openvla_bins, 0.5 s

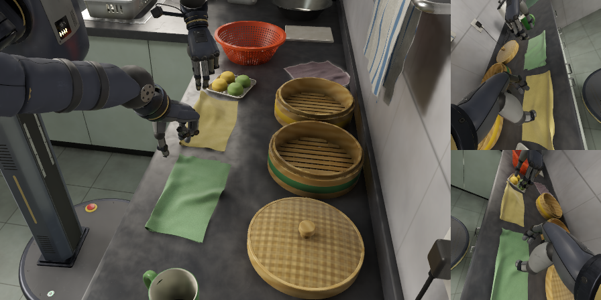R -110 -15 840, 0 78 63, 56 -52 65, 49, tips 15 15 124, 24 79 125, 6 78 125, -10 40 66, -22 39 59. L -74 -196 1067, 0 78 62, -27 -60 75, 49, tips 15 -15 124, 24 -78 125, 6 -79 125, -10 -40 66, -21 -39 59. Base. Camera 648, 0 -78 -63

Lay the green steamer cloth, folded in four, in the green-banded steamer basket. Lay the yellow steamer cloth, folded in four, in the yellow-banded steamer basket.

128 128 128 128 128 128 129 128 128 128 128 128 128 128 128 128 128 128 128 128 128 128 128 128 128 128 128 128 129 128 128 128 128 128 128 128 128 128 128 128 128 128 128 128 150 128 119
